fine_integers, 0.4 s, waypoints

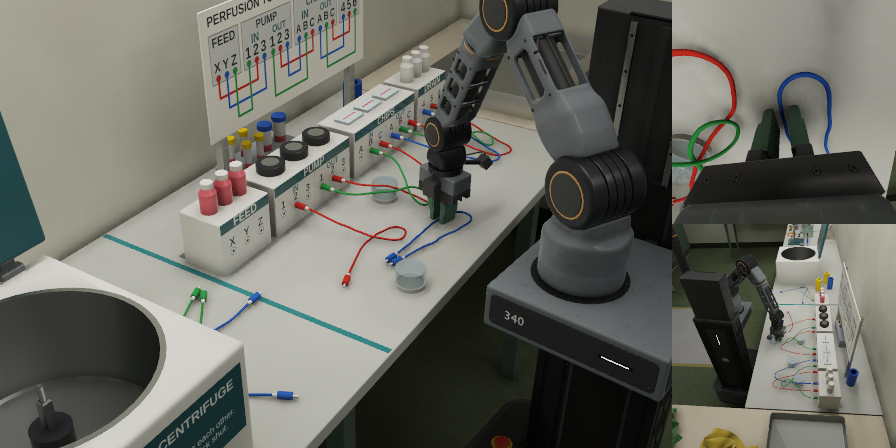R -93 -366 12, 0 0 -100, 16 99 0, 16. Base. Camera 1169 426 903, -65 -55 -53, -64 77 -2
-9297,-36612,1205,2541,31313,-53,1587,0,0,0

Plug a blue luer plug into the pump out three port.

-9291,-36579,999,2585,31327,-80,0,4,-1,4
